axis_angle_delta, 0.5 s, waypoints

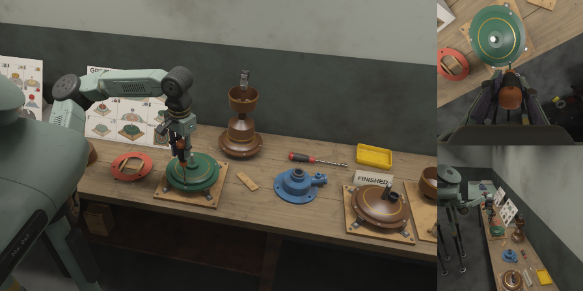R 529 -249 228, 0 0 -100, -48 -88 0, 31. Base. Camera -224 -529 934, 74 16 -65, 22 -98 1

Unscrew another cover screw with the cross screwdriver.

position: 0.0 0.0 -0.6; rotation: 0.00 -0.03 -1.00 5.9; gripper: 2.1
base: 0.0 0.0 0.0
